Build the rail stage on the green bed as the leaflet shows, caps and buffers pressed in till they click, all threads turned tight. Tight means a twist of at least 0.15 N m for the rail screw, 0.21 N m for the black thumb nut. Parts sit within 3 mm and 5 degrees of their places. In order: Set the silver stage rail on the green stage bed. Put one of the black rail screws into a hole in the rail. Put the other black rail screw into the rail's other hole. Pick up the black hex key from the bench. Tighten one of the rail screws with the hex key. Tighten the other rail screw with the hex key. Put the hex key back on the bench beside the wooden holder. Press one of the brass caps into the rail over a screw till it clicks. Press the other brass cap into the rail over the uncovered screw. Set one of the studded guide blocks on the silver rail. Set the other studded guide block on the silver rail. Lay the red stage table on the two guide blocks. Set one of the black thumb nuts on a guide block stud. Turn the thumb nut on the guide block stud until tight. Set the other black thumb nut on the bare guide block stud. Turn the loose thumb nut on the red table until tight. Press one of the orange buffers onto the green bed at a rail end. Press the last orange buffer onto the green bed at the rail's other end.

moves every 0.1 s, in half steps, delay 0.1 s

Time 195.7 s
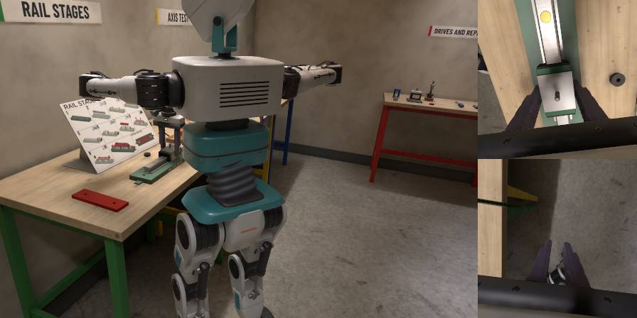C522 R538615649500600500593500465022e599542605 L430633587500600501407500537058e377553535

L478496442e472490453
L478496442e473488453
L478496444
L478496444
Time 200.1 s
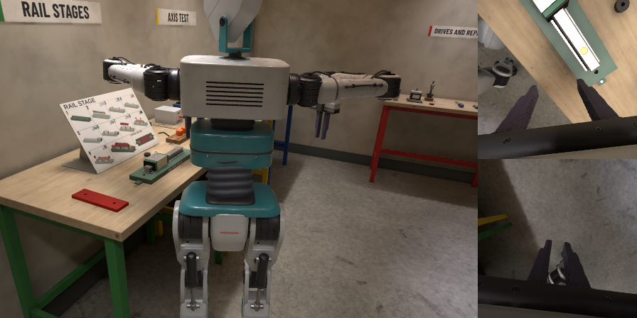C522 R602615610500600500564500423022e633542542 L459618595500600500438500579076e386545580

B500500429
B500500434
B500500440
L498498501 B500500448
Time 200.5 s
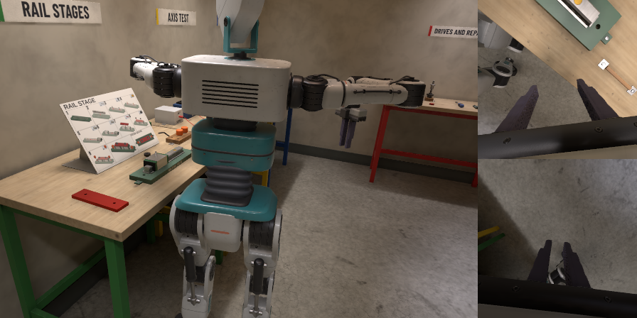C522 R622615585500600500545500411022e637542511 L479618601500600500457500590076e404545603

B500500456
R499500503 B500500465
B500500475
L500502500500498500500 B500500485
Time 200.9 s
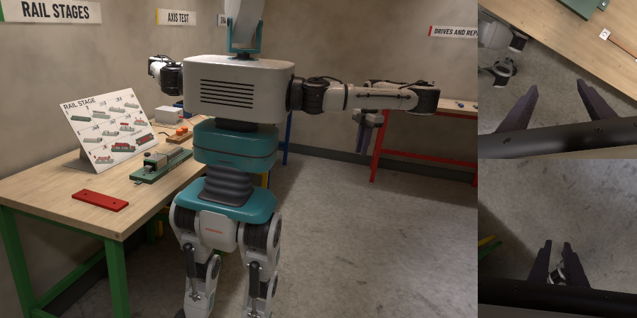C522 R631615567500600500532500405022e636542492 L492617603500600500470500596076e418544615

R499500503 L498502501e496494500 B501500494
L498500501 B506500499
B514500501
B524500501
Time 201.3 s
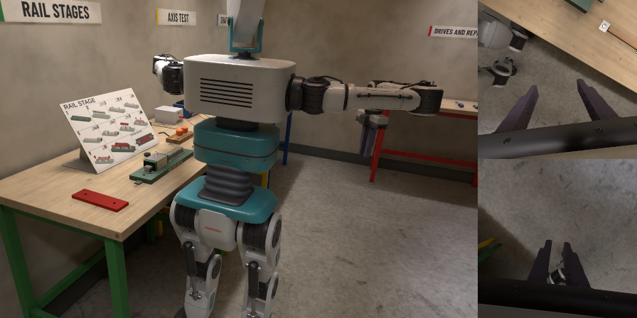C522 R633615564500600500529500404022e636542489 L495617604500600500472500596076e421544618

B533500500
B542500500
B549500500
B555500500
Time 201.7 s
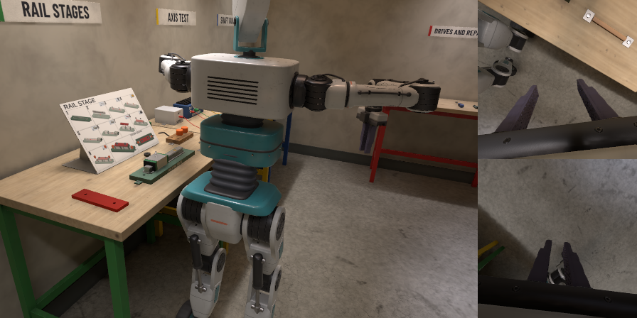C522 R638615577500600500529500404022e641542502 L500617617500600500472500596076e426544631

B560500500
R500500500 B564500500
B566500500
B567500500
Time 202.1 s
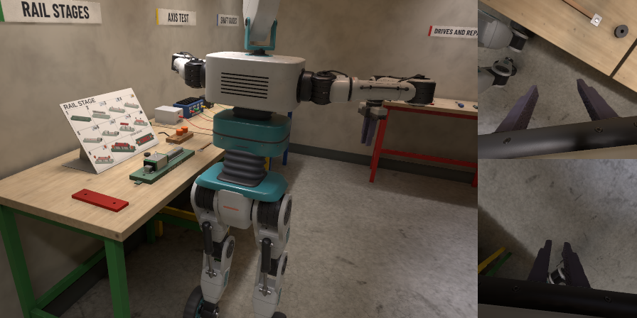C522 R648615601500600500529500404022e651542527 L510617641500600500472500596076e436544655

B566500500
B565500500
B562500500
B557500500
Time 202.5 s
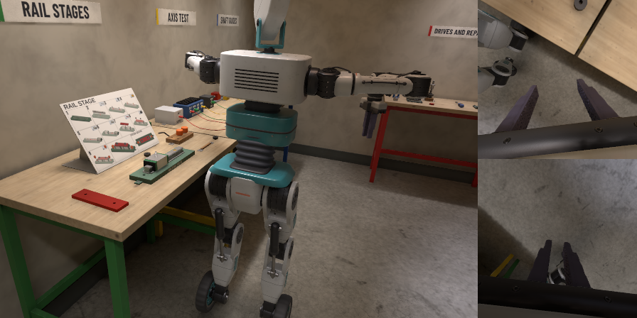C522 R659615629500600500529500404022e662542554 L521617669500600500472500596076e448544682

B551500500
B545500500
B538500500
B529500500
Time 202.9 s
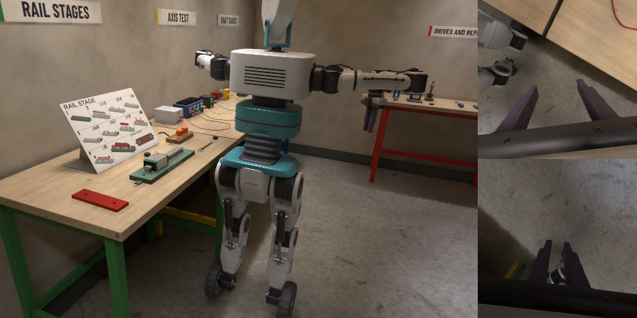C522 R668615651500600500529500404022e671542576 L530618690500600500472500596076e457544704

B519500500
B510500500
B503500504
B500500515
